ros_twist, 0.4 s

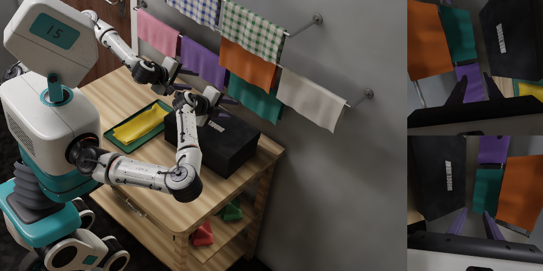R 564 -283 275, 84 2 -55, 55 1 84, 47. L 559 -79 274, 85 2 -53, -53 -1 -85, 48. Base. Camera -470 -1209 1480, 50 51 -70, 75 -65 7

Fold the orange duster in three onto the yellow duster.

right_twist: {linear: {x: 0.039, y: -0.029, z: 0.015}, angular: {x: 0.02, y: -0.30, z: 0.10}}
right_gripper: {position: 0.050}
left_twist: {linear: {x: 0.019, y: -0.029, z: 0.014}, angular: {x: 0.01, y: -0.27, z: 0.09}}
left_gripper: {position: 0.049}
cmd_vel: {linear: {x: 0.000, y: 0.000}, angular: {z: 0.000}}
